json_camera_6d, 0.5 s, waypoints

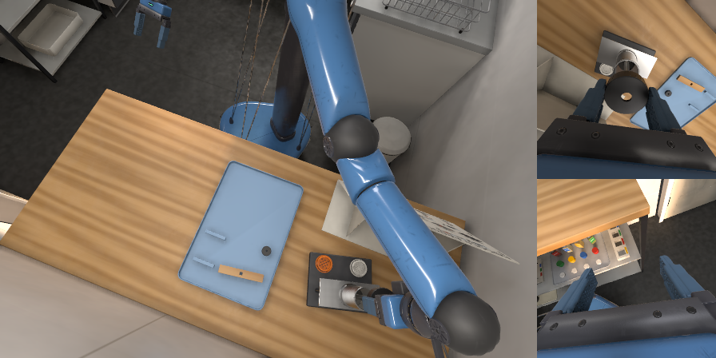R -430 -509 989, -41 79 45, -85 -51 13, 94. L 238 257 566, -6 32 94, -100 3 -8, 59. Base. Camera 1761, 6 -32 -95
{"right": {"position": [-0.430, -0.509, 0.989], "rotation": [-0.330, 0.335, -0.883, -0.852, -0.508, 0.125], "gripper": 0.094}, "left": {"position": [0.238, 0.257, 0.566], "rotation": [0.054, 0.946, -0.319, -0.997, 0.031, -0.077], "gripper": 0.059}, "base": [0.000, 0.000, 0.000]}

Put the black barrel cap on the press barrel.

{"right": {"position": [-0.430, -0.509, 0.989], "rotation": [-0.330, 0.335, -0.883, -0.852, -0.508, 0.125], "gripper": 0.094}, "left": {"position": [0.235, 0.266, 0.594], "rotation": [0.054, 0.946, -0.319, -0.997, 0.031, -0.077], "gripper": 0.049}, "base": [-0.001, 0.000, 0.000]}
